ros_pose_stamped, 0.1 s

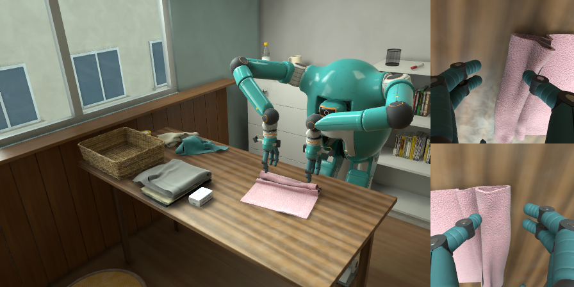R 438 -143 822, 1 -1 -100, -98 -19 -1, 55, tips 0 -36 145, 12 36 147, -12 35 147. L 401 46 821, 0 0 -100, 98 19 0, 55, tips 0 36 145, 12 -36 147, -12 -36 147. Base. Camera 1603 653 1557, -66 -64 -40, -67 74 -6
right_pose: {position: {x: 0.4378, y: -0.1426, z: 0.8217}, orientation: {x: -0.771, y: 0.637, z: -0.006, w: 0.001}}
right_gripper: {position: 0.0549}
right_thumb: {thumb_x: 0.0000, thumb_y: -0.0365, thumb_z: 0.1453}
right_index: {index_x: 0.0115, index_y: 0.0358, index_z: 0.1467}
right_middle: {middle_x: -0.0115, middle_y: 0.0353, middle_z: 0.1466}
left_pose: {position: {x: 0.4005, y: 0.0460, z: 0.8212}, orientation: {x: -0.637, y: -0.770, z: 0.002, w: 0.001}}
left_gripper: {position: 0.0548}
left_thumb: {thumb_x: 0.0000, thumb_y: 0.0363, thumb_z: 0.1454}
left_index: {index_x: 0.0115, index_y: -0.0356, index_z: 0.1468}
left_middle: {middle_x: -0.0115, middle_y: -0.0355, middle_z: 0.1467}
base: {forward: 0.0000, left: 0.0000, turn_left: 0.000}

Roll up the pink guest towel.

right_pose: {position: {x: 0.4363, y: -0.1414, z: 0.8203}, orientation: {x: -0.771, y: 0.637, z: -0.012, w: 0.007}}
right_gripper: {position: 0.0450}
right_thumb: {thumb_x: 0.0000, thumb_y: -0.0321, thumb_z: 0.1453}
right_index: {index_x: 0.0115, index_y: 0.0314, index_z: 0.1467}
right_middle: {middle_x: -0.0115, middle_y: 0.0308, middle_z: 0.1466}
left_pose: {position: {x: 0.4042, y: 0.0466, z: 0.8197}, orientation: {x: -0.637, y: -0.770, z: -0.006, w: -0.006}}
left_gripper: {position: 0.0449}
left_thumb: {thumb_x: 0.0000, thumb_y: 0.0319, thumb_z: 0.1454}
left_index: {index_x: 0.0115, index_y: -0.0311, index_z: 0.1468}
left_middle: {middle_x: -0.0115, middle_y: -0.0311, middle_z: 0.1467}
base: {forward: 0.0001, left: 0.0000, turn_left: 0.000}
